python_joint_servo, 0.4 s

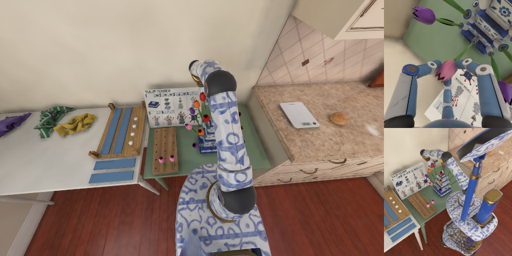R joints -8 47 0 69 -25 70 -82, 626 -18 270, -2 -39 -92, -17 91 -38, 31, tips 0 -23 146, 21 13 146, -20 10 146. Torso joints 593. Base. Camera 12 146 866, 57 -4 -82, -7 -100 0
arm.servo_j([-0.135, 0.827, 0.009, 1.211, -0.430, 1.222, -1.426])
arm.gripper.move(0.031)
arm.move_thumb(0.000, -0.023, 0.146)
arm.move_index(0.021, 0.013, 0.146)
arm.move_middle(-0.020, 0.010, 0.146)
torso.move(0.593)
base.move(0.000, 0.000, 0.000)

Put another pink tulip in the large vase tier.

arm.servo_j([-0.132, 0.868, 0.012, 1.240, -0.427, 1.200, -1.420])
arm.gripper.move(0.016)
arm.move_thumb(-0.001, -0.018, 0.144)
arm.move_index(0.016, 0.009, 0.144)
arm.move_middle(-0.014, 0.005, 0.143)
